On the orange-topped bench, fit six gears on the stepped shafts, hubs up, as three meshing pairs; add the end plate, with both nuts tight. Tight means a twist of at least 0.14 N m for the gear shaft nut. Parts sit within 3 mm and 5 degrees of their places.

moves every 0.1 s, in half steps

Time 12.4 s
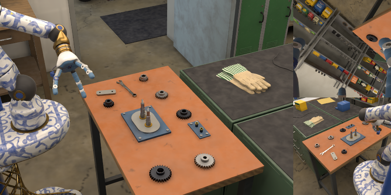C535 R429702556536551422587512548142t500418647i571541647m429541647e333643586

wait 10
R502500498t500506500i495497500m505497500
R504502496t500512500i490494500m510494500
Rt500511500i490494500m510494500
Rt500509499i491495499m509495499
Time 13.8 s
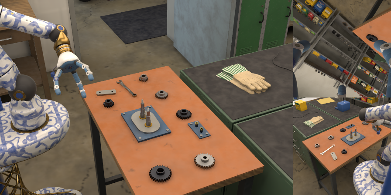C535 R430702555536551422587512548126t500429647i562535647m439535647e333643586

Rt500506500i491495500m509495500
Rt500505500i490495500m510495500
Rt500506500i490494500m510494500
Rt500507500i490494500m510494500
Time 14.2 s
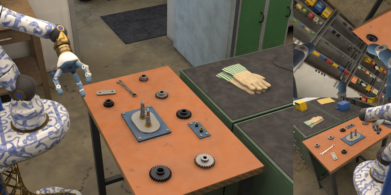C535 R430702555536551422587512548104t500436647i550529647m450529647e333643586

Rt500508500i490494500m510494500
Rt500508500i490494499m510494499
R502506500504502502500t500508500i490494495m510494495
R508520499515506508500t500508500i490494490m510494490e521490508
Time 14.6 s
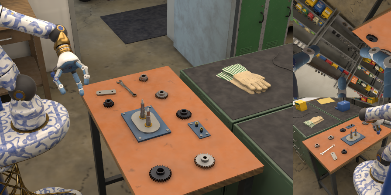C535 R430703556535552422587512547078t500446647i538522645m462522645e334642586

R518540498535514513500t500508500i489494487m511494487e545482514
R532556497555522517500t500511496i496498494m504498494e569476517
R553562495567526513500t500512491i496498495m504498495e591474511
R576554485574528501500t500512489e604476502
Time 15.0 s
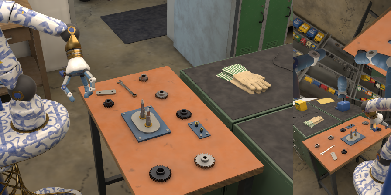C535 R436714556518579442593507537055t500460643i529517635m471517635e348638589

R594540467574532487500t500510493i497498498m503498498e608482488
R602522440565534474500t500511498i489493494m511493494e601490476
R598508417549532467500t500497502i500500499m500499500
R579498409533528467500t500499497i502501501m497501501
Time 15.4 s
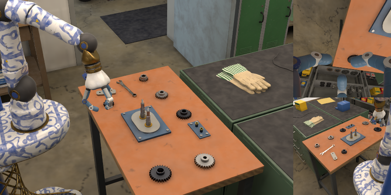C535 R456721546521595478598481511036t500471637i521512630m479512630e370635584

R553494427521520474500
R526496458510510485500
R508498485m499501500
Rt500500499i501501500
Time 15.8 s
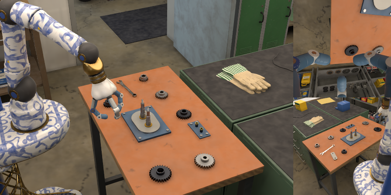C535 R464720536530594485595470499045t500469633i526515633m473515633e376636580

hold
hold
R517498492496492500500
R536498481492482501500
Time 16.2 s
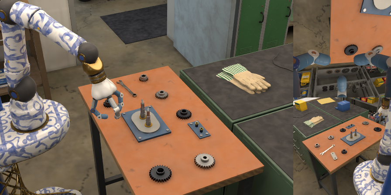C535 R465720535531594485595469502046t500469632i527516633m473515632e377636580

R549502475490474501500
R553504473488470501500
R553508471486470501500
R551514473486468501500
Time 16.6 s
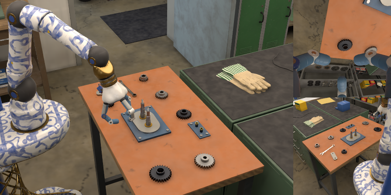C535 R476721529533593483593472524046t500469632i527516633m473515632e386638576

R547522474486468501500
R545528474484470500500
R540534478484470502500e535516471
R538538482484468502500e533516471
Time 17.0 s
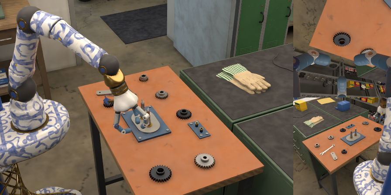C535 R486727524535592482585477547046t500469632i527516633m473515632e395641571

R532546481486468501500
R532552483486470501500
R528556485484470500500
R525558486484470502500
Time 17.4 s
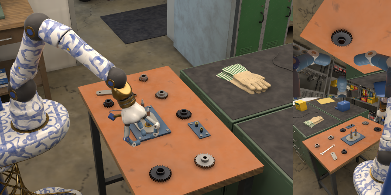C535 R492737520538590480572484567046t500469632i527516633m473515632e403645565

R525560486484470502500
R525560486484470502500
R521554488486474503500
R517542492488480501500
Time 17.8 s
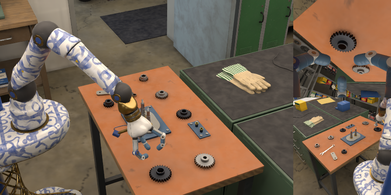C535 R498750517540589479556494582046t500469632i527516633m473515632e410650560

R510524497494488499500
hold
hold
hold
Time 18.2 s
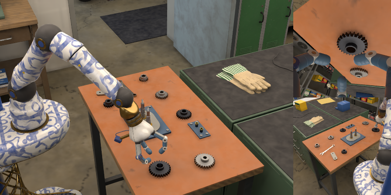C535 R499753517541589479552496586046t500469632i527516633m473515632e411652559

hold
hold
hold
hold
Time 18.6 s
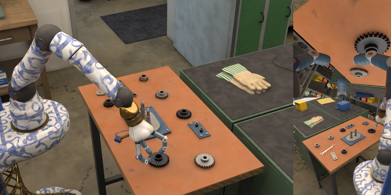C535 R499753517541589479552496585046t500469632i527516633m473515632e411652559

R505508511505500511500
R512516523510500519500
R521524532513502527500
R523528536517502532500
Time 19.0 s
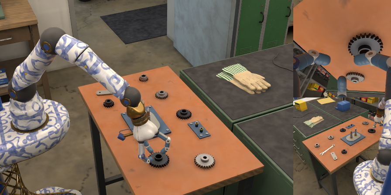C535 R501756521530594484553498585046t500469632i527516633m473515632e417656558

R521532536519502534500
R517534530517502532500
R512536517515502530500
R505538507514502525500
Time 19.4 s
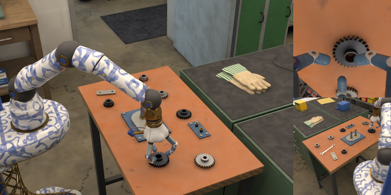C535 R504763528507600496554500584046t500469632i527516633m473515632e429668556

R502536500509502515500
R500530500
R500518500
R500514498500500500500
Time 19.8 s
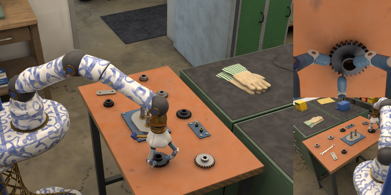C535 R504768528500600500555500584045t500469632i525515629m473515632e433675554

Ri502501504
Ri502501505
R500506496i503502506
R500492496496500496500i503502507
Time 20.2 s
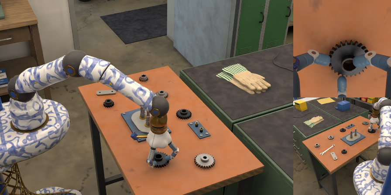C535 R504768528500600501555500584045t500469632i525515629m473515632e433675554

R500474496493500489500
R498462500490500481500i503502505
R496454502489500473500i501500500
R494454501487500471500i499499498
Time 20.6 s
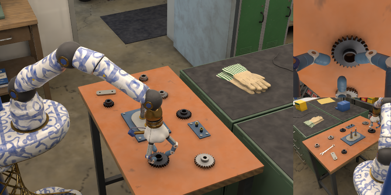C535 R504761528512599495555498584048t500469632i529517636m473515632e426665556

R492456503487500471500i498499497
R483468506487500471500
R475480510489500471500
R469490511490500475500
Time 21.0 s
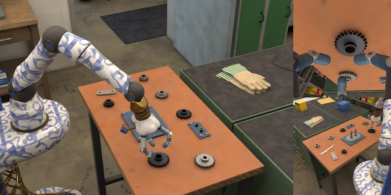C535 R501754529533593486554494584046t500469632i527516633m473515632e415653561

R471498513492500481500
R483500508495498489500
R494500503
R500500500500500500500
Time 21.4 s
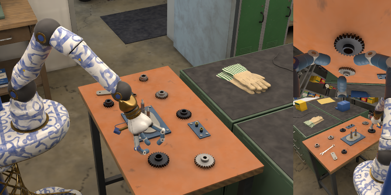C535 R497754530542589482553492585046t500469632i527516633m473515632e410649564

R500500500
R502502500
R508508501505500509500
R518516502508500519500
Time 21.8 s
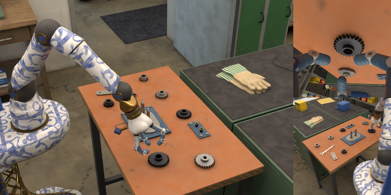C535 R498755531540590483553492584046t500469632i527516633m473515632e411650563

R526524503511500529500
R528528503513500533500
R524532502515500534500
R518534502515500532500
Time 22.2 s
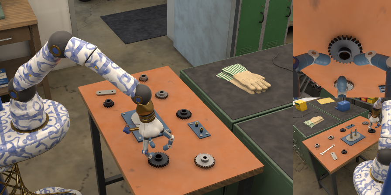C535 R503760531518598492554497584046t500469632i527516633m473515632e423660559

R512534501513500529500
R506532501510500525500
R502530500505500515500
R500528498501500506500
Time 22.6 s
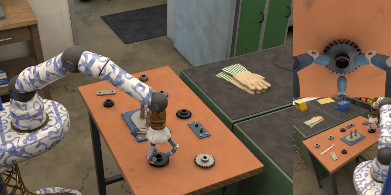C535 R504767532501600499555500584046t500469632i527516633m473515632e432672556

R498518498
R500506500
hold
hold
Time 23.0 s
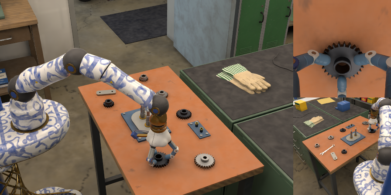C535 R504770532500600499555501584046t500469632i527516633m473515632e433674556

Rt500501500i497498500m502499500
Rt500503500i495497500m504498500
Rm504498500
Ri495497500m504498500
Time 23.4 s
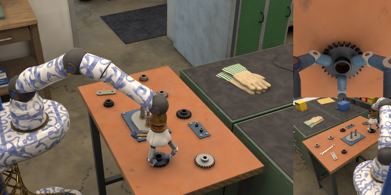C535 R504770532500600499555501584038t500471632i522513633m476514632e433674556

Rt500506500i495497500m504498500
Ri495497500m504498500
Ri500500499m504498500
Rt500503500i500500499m504498500
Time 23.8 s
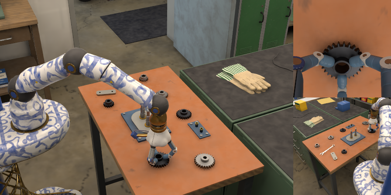C535 R504770532500600499555501584030t500477633i520512633m481511632e433674556

Rt500503500m504498500
Rt500498500m502499500
Rt500503498i493496497m505497497
Rt500508495i487493492m511493492
Rt500510494i486492490m513492490
Rt500507496i489494493m510494493
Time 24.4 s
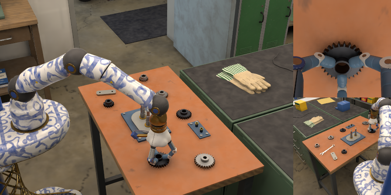C535 R504770532500600499555501584026t500478632i519511632m483510632e433674556

R500494500
R500478500t500506497
R500456500
R498426500
